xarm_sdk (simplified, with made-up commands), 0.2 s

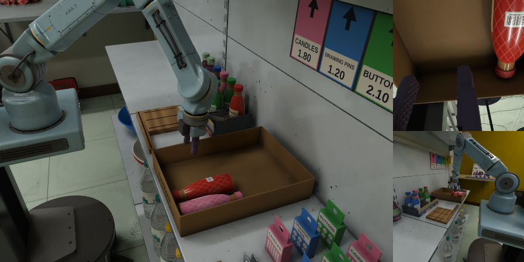R 473 -310 120, -7 -1 -100, 8 -100 0, 42. Camera 232 -979 641, 29 79 -54, 94 -35 -1
arm.set_servo_cartesian([472.7, -310.3, 120.2, 179.9, 4.2, 4.6])
arm.set_gripper_position(490)

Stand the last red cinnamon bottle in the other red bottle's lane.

arm.set_servo_cartesian([447.0, -361.3, 109.6, 179.8, 7.6, 1.9])
